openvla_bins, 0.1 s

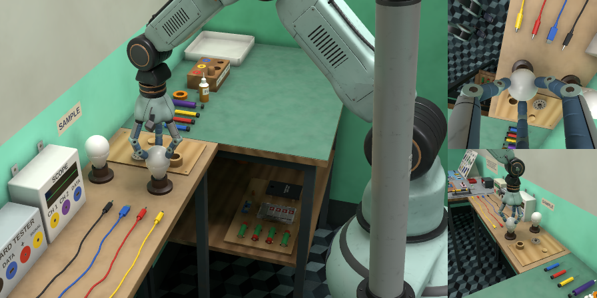R -156 1 1323, 0 84 54, -87 -27 42, 47, tips 0 -31 146, 28 16 146, -27 15 146. Camera 828, 0 -84 -54

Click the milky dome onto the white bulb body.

128 120 123 130 127 130 92 128 126 128 130 129 128 126 129 128
